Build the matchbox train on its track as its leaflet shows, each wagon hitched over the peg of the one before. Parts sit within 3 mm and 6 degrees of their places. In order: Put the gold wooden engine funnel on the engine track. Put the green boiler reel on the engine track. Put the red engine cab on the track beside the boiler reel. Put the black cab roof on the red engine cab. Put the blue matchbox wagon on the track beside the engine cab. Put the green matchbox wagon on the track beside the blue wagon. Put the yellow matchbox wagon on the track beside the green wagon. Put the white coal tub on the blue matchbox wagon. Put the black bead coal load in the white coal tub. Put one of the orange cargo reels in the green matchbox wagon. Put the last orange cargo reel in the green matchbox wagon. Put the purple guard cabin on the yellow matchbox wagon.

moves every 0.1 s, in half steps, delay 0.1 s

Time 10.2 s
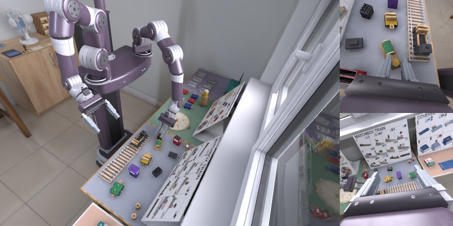C543 R450652385568555452440503420094e415553428 L506717428459573445419500559018e516611477

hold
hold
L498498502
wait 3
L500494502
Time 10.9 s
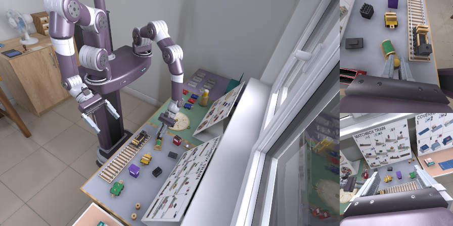C543 R450652385568555452440503420094e415553428 L506717428459573445419500559018e516610477

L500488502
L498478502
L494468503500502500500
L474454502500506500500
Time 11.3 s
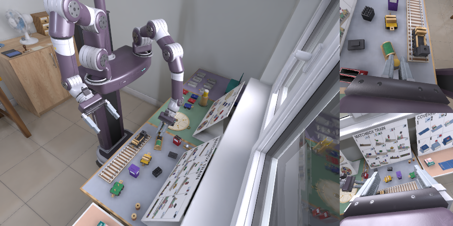C543 R450652385568555452440503420094e415553428 L505714428459573445419500559018e516608477

L452446504500512500500
L436454505500514502500
L430470504498514502500
L432484506498514502500
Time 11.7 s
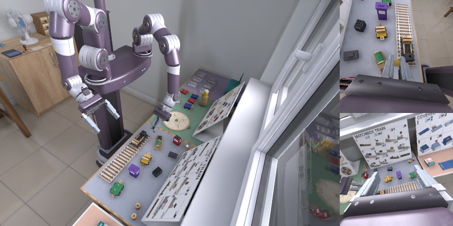C543 R450652385568555452440503420094e415553428 L494704428455573448424500565018e510598476

L440492506500512502500
L452502506500508500500
L464508504500506500500
L478510504
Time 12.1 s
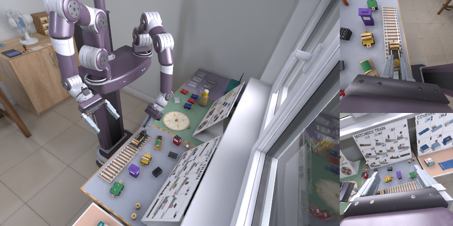C543 R450652385568555452440503420094e415553428 L482703429451573452430500571018e503595474

L492508501
L498504502
hold
hold
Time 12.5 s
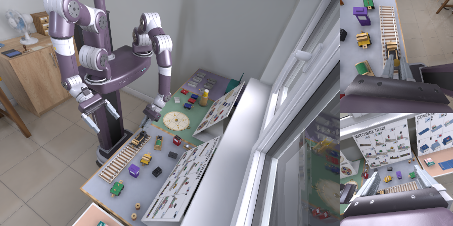C543 R450652385568555452440503420094e415553428 L480705429451573452430500572018e501597473

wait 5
L500502502
L500504502
L500506502
L500506502
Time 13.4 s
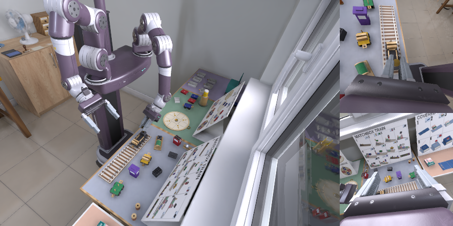C543 R450652385568555452440503420094e415553428 L480706429451573452430500572018e501598473

L500506502
L500508502
L500508502
L500508502
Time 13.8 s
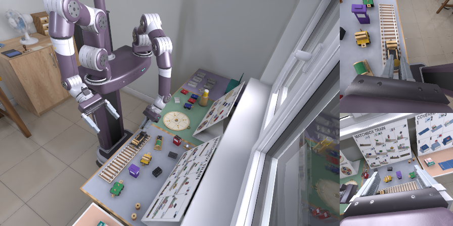C543 R450652385568555452440503420094e415553428 L480708429451573452430499572018e502600472

L500506502
L500504502
L500502502
L500502502
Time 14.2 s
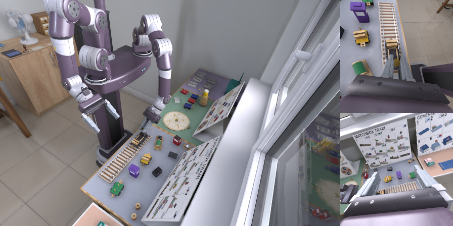C543 R450652385568555452440503420094e415553428 L480709429451573452430500572018e502601472

hold
hold
hold
L500498502
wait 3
L500498502498500500515
hold
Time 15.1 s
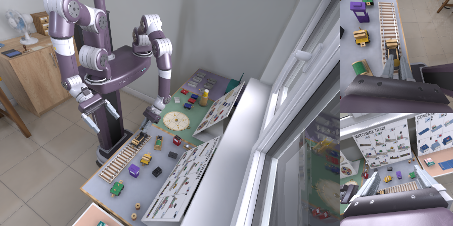C543 R450652385568555452440503420094e415553428 L480709429451573452430500572018e502601472

L500500502500500500500
hold
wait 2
L500494502
L500490502
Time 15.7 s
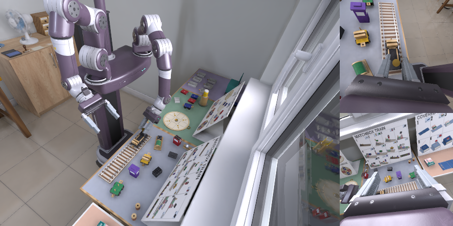C543 R450652385568555452440503420094e415553428 L480709429451573452430500572033e502601472

L501482504
L502474502500498500500
L513468494500492500500
L524464484500486500507
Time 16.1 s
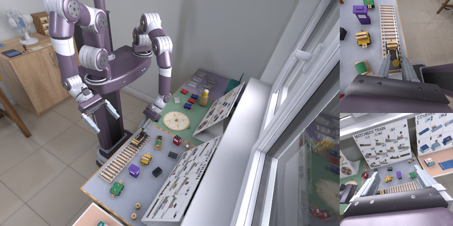C543 R450652385568555452440503420094e415553428 L481706429451573452430500571033e502598473

L535474478500476500500
L540490475500470500510
L544500474500468500500
L544504474498466500507
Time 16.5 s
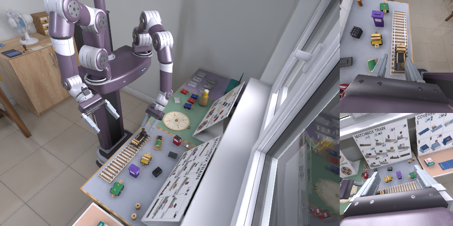C543 R450652385568555452440503420094e415553428 L488701424460573444419500558048e502593474

L543510476498466500500
L541514477500468500500
L539518479500468498500
L537524481500466498500
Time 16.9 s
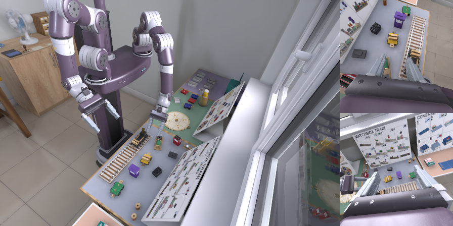C543 R450652385568555452440503420094e415553428 L497703418474572436407499536055e502596474

L532532484500470498500
L524536488500474498500
L515528495500484498500
L506514501
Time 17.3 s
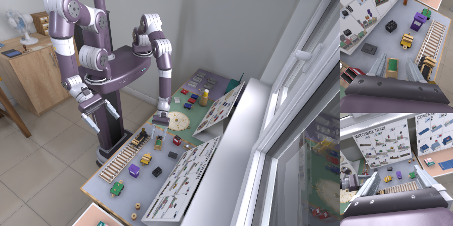C543 R450652385568555452440503420094e415553428 L504710414489572432401499514055e501603473

L500504502500498500500
hold
hold
hold
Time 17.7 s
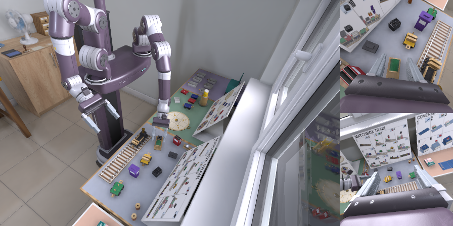C543 R450652385568555452440503420094e415553428 L505712413491572432401499512055e501605473

hold
L501520504500502500492
L499538504500502500487
L499540504
L501532504
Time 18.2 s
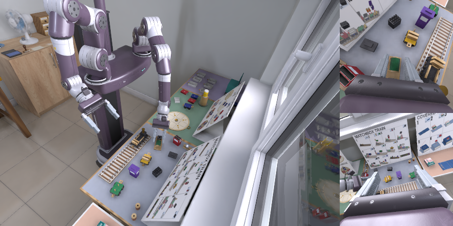C543 R450652385568555452440503420094e415553428 L505716413491573432401499513042e501610473

L501518504
hold
hold
L498498502500500498483
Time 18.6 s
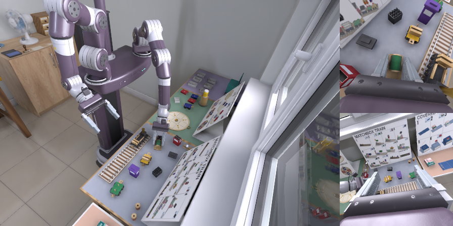C543 R450652385568555452440503420094e415553428 L505721413491572432401499513042e501614473

hold
L500498502
hold
hold
hold
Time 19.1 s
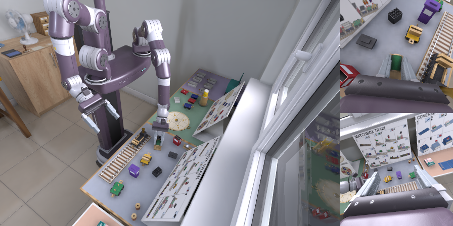C543 R450652385568555452440503420094e415553428 L505721414491573432401500513029e501614473

L500494502
L498486502
L492468503500504500500
L482450503498510500500
L457444507500520502500
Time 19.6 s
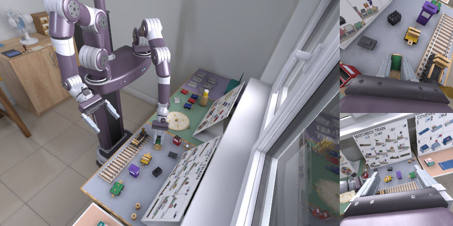C543 R450652385568555452440503420094e415553428 L504717414491573432401500514029e500611473

L433448509500530502500
L423460513500534502500
L421474515500532502500
L428486516498528502500
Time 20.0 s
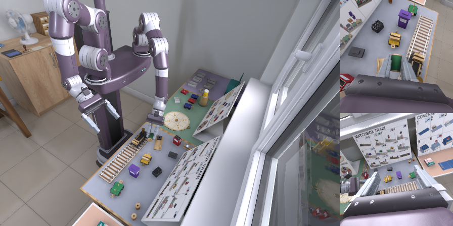C543 R450652385568555452440503420094e415553428 L492707416478573435405500532029e497600473

L438496517498524502500
L452506518500518502500
L467512518500512500500
L482512515500508500500
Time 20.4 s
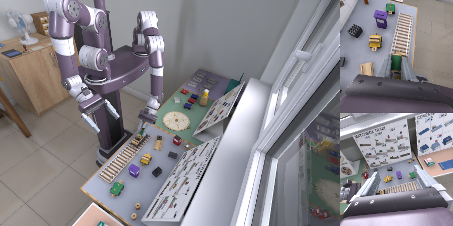C543 R450652385568555452440503420094e415553428 L478706419467572440412499548029e492599472

L493508509
hold
hold
L500500502
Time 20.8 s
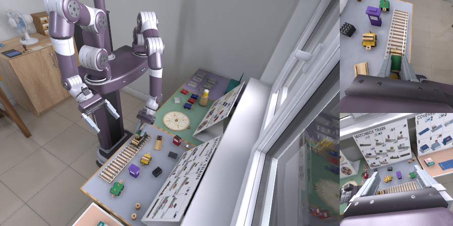C543 R450652385568555452440503420094e415553428 L476708421464572441414499551029e492600471

hold
hold
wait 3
L501502504
L501506504
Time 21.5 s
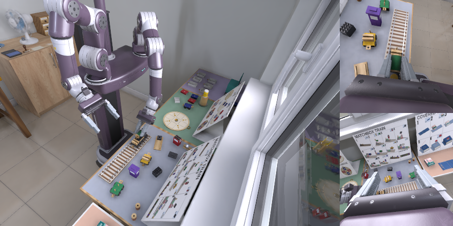C543 R450652385568555452440503420094e415553428 L476708421464572441414499551029e492600471

L500508502
L500506502
L500506502
L500508502
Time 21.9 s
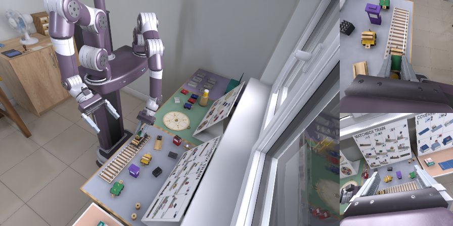C543 R450652385568555452440503420094e415553428 L476710421464572441414499551029e492602471

L500508502
L500508502
L498508502
L498508502
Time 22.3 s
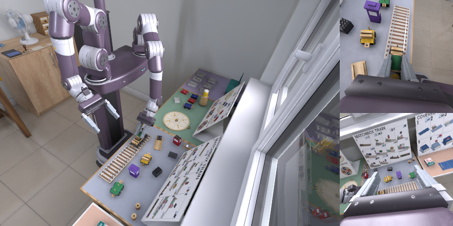C543 R450652385568555452440503420094e415553428 L476713421464572441414499551029e492604471

L500506502
L500506502
L500508502
L500506502
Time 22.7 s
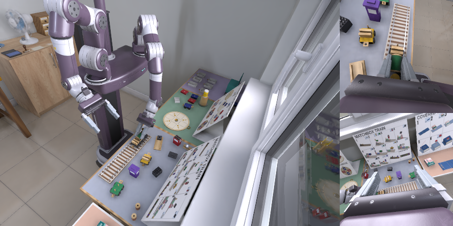C543 R450652385568555452440503420094e415553428 L476715421464572441414499551029e492606471

L500502502
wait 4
L500498502
hold
hold
hold
L500498502500500500515
hold
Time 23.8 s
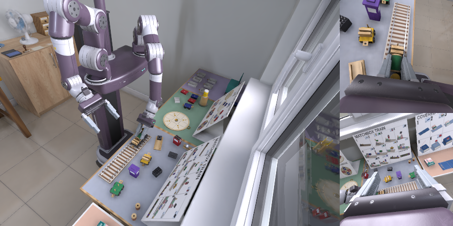C543 R450652385568555452440503420094e415553428 L476715421464573441414499551029e492607471

hold
hold
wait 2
L500496502
L500492502
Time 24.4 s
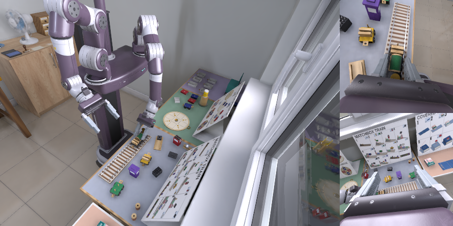C543 R450652385568555452440503420094e415553428 L476715421464573441414499551044e492607471

L498482502
L500472502
L508454501
L518440501500502500500
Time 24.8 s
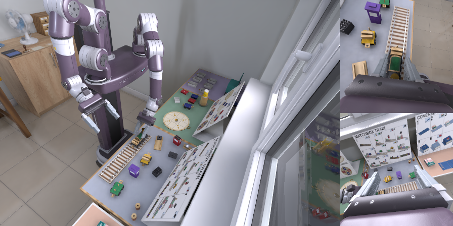C543 R450652385568555452440503420094e415553428 L477710421465573441414499551044e492603471

L545440502500504500500
L571444502500506500507
L587458501500508500500
L596472502500508500505
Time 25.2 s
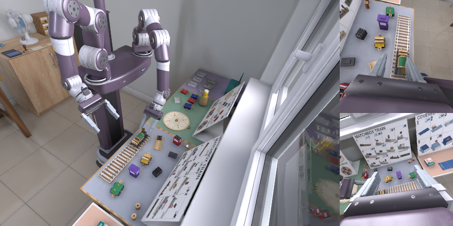C543 R450652385568555452440503420094e415553428 L488697421463572442416500554051e498592474

L598484502500506500500
L598494502500506500504
L598504504500506500500
L598512504500506500500
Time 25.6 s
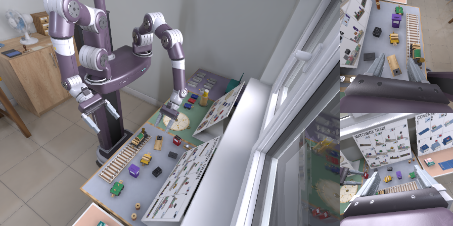C543 R450652385568555452440503420094e415553428 L510695421459572444419500558061e513591477

L592526503500506500500
L584540504500506498500
L560546504500504498500
L535546502
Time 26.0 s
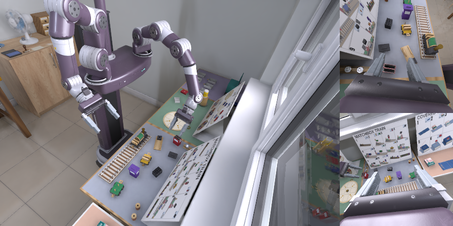C543 R450652385568555452440503420094e415553428 L529702422456573447422499563061e525603480

L514532502
L502514500
L498504500
hold
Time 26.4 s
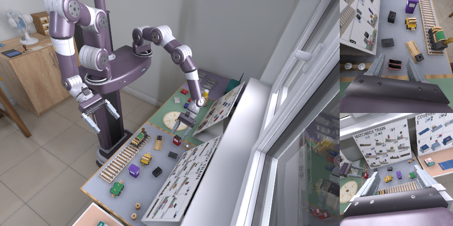C543 R450652385568555452440503420094e415553428 L533708422456573447422499563061e528612481

hold
hold
hold
L498514502500502500497
L496528501500502498496
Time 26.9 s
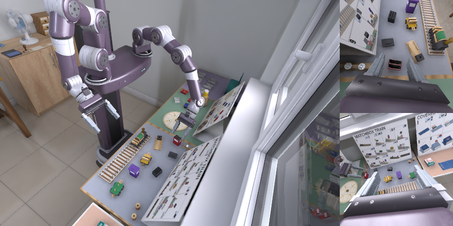C543 R450652385568555452440503420094e415553428 L533708421457573447422500563058e528612481

L498530500
L498524502498500500497
L498522502
L498522502500500498497
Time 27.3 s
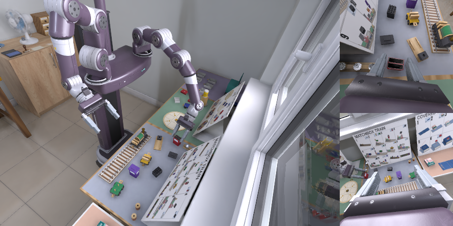C543 R450652385568555452440503420094e415553428 L532715421456572447423500564054e527618481

L500512502
L500502502
hold
L498498502500498500497
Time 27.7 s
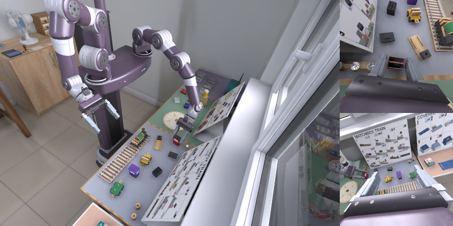C543 R450652385568555452440503420094e415553428 L532718421457573447423501564051e527621481

hold
L498498502500500500497
hold
L500498502500500500497
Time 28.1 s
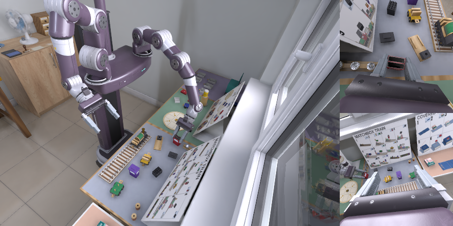C543 R450652385568555452440503420094e415553428 L532718421457573447422500563045e527621481

hold
L498498502500500500497
hold
hold
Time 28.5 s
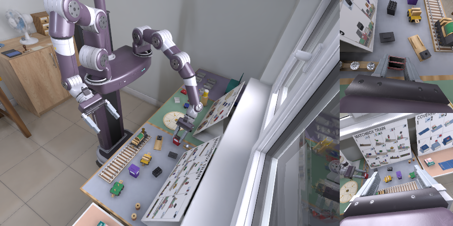C543 R450652385568555452440503420094e415553428 L532718421457573447422500563042e527621481

L500498502498500500496
L500498502498500500508
hold
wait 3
L498492502
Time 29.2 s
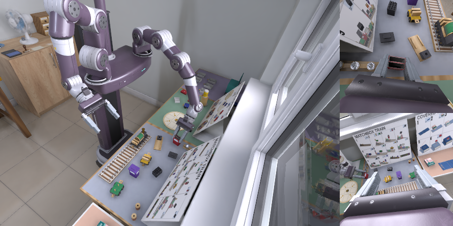C543 R450652385568555452440503420094e415553428 L532718421457573446422501563042e527621481

L498484500
L492466499
L482450499
L456440493500498500500
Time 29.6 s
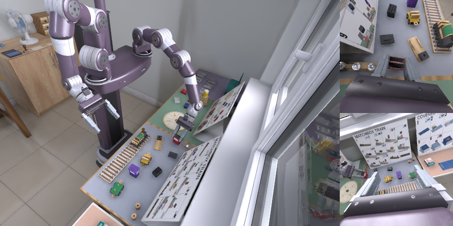C543 R450652385568555452440503420094e415553428 L532714421457573446422501563042e527617480

L429440490500494502500
L411450489500494502500
L403462488500494502500
L400472487500494502500
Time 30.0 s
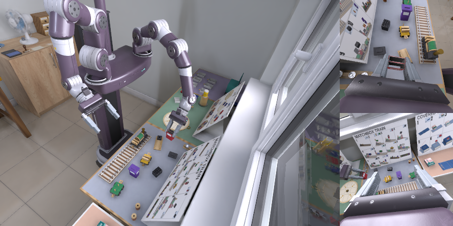C543 R450652385568555452440503420094e415553428 L518702419460573444420501560042e519601477

L400480487500496502500
L400486487500496500500
L403492488500494500500
L411500491500494500500
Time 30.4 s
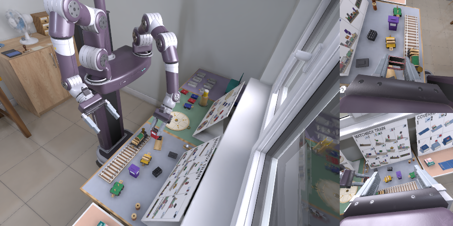C543 R450652385568555452440503420094e415553428 L496698415462573443417500556042e504593473

L421504491498496500500
L434510493498496502500
L444516493
L459520497500498500500
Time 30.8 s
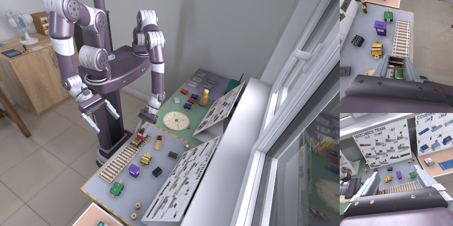C543 R450652385568555452440503420094e415553428 L478699413464573441415500552042e491594471

L471522497
L484518501
L496510503
hold
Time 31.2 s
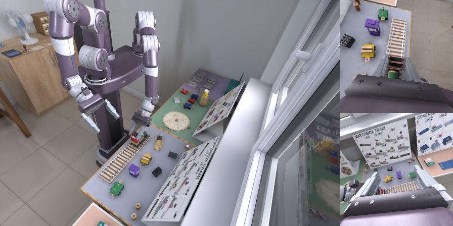C543 R450652385568555452440503420094e415553428 L471704412465573441414500551042e486598469

L500500502
hold
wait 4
L500500502
L500502502500498502500
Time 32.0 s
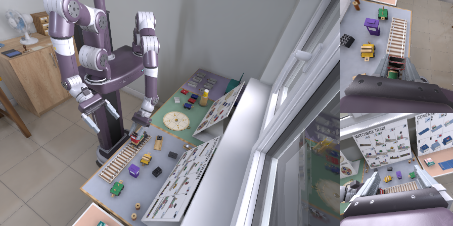C543 R450652385568555452440503420094e415553428 L471705412465573441414500551042e486598469

L500504502
L500506502
L500508502
L500510502
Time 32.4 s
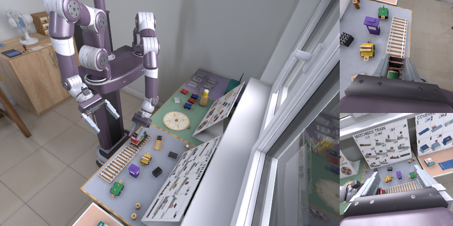C543 R450652385568555452440503420094e415553428 L471706412464572441414499551042e486600469

L500510502
L500510502
L500508502
L500508502
